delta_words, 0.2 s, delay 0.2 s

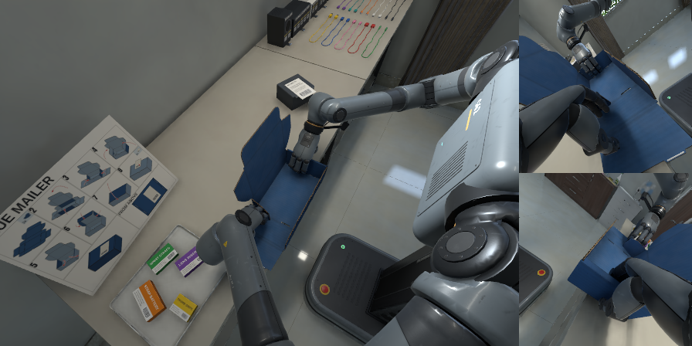R 135 743 513, 1 100 2, -54 2 -84, 12, tips 16 38 121, 25 66 124, 6 67 124, -14 67 120. L -40 732 273, 5 99 9, -49 11 -86, 52, tips 17 -13 124, 27 -81 125, 6 -81 125, -16 -81 121. Base. Camera 1565, -3 84 55, 100 4 0

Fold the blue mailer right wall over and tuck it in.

R right 2 down 11 near 1 tipright 1 close 12t506528486i498481493m500490497r500497500 L right 45 down 2 away 36 tipnear 1 cw 1 tipleft 6 open 1t500500500i500500500m500500500r500500500 B500500500
